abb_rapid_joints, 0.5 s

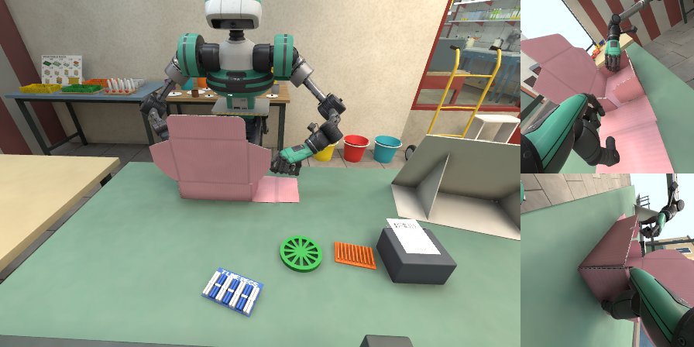R joints 20 43 -31 110 58 -50 -72, 499 -132 804, 59 -2 -80, -1 100 -3, 4, tips 13 43 124, 21 62 124, 4 62 124, -12 62 122, -27 64 109. L joints 27 47 -20 92 97 -71 -65, 489 219 842, 7 -25 -96, -27 93 -26, 26, tips 16 -18 106, 16 -75 107, 6 -44 75, -10 -40 66, -21 -39 59. Torso joints 249. Base. Camera 1207 198 1297, -84 -7 -53, -8 100 1
T_ROB_R: MoveAbsJ [20.1,42.7,-30.6,110.0,58.5,-50.1,-72.1], vmax, fine, tool0;
T_ROB_R: g_MoveTo 3.9;
T_ROB_R: Set_thumb [12.5,43.0,123.8];
T_ROB_R: Set_index [21.1,61.7,124.4];
T_ROB_R: Set_middle [4.0,62.3,124.4];
T_ROB_R: Set_ring [-12.2,62.1,121.5];
T_ROB_R: Set_little [-26.9,64.1,108.9];
T_ROB_L: MoveAbsJ [26.9,47.3,-19.5,91.6,96.6,-71.0,-64.8], vmax, fine, tool0;
T_ROB_L: g_MoveTo 26.0;
T_ROB_L: Set_thumb [16.3,-18.5,106.2];
T_ROB_L: Set_index [16.3,-75.4,107.3];
T_ROB_L: Set_middle [6.5,-43.6,74.6];
T_ROB_L: Set_ring [-9.6,-40.3,65.9];
T_ROB_L: Set_little [-21.4,-38.6,59.3];
Set_torso [249.3];
Set_base [0.0,0.0,0.0];

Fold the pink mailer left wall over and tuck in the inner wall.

T_ROB_R: MoveAbsJ [19.7,42.2,-31.3,108.5,58.1,-48.9,-73.7], vmax, fine, tool0;
T_ROB_R: g_MoveTo 0.0;
T_ROB_R: Set_thumb [17.7,67.1,112.9];
T_ROB_R: Set_index [20.2,51.6,121.6];
T_ROB_R: Set_middle [4.3,58.5,123.1];
T_ROB_R: Set_ring [-11.9,59.3,120.7];
T_ROB_R: Set_little [-26.8,63.7,108.8];
T_ROB_L: MoveAbsJ [30.0,47.7,-23.5,82.6,90.1,-73.7,-69.2], vmax, fine, tool0;
T_ROB_L: Set_thumb [16.5,-19.3,106.1];
T_ROB_L: Set_index [16.3,-75.5,107.3];
T_ROB_L: Set_middle [6.5,-43.6,74.7];
T_ROB_L: Set_ring [-9.5,-40.3,66.5];
T_ROB_L: Set_little [-21.2,-38.6,59.4];
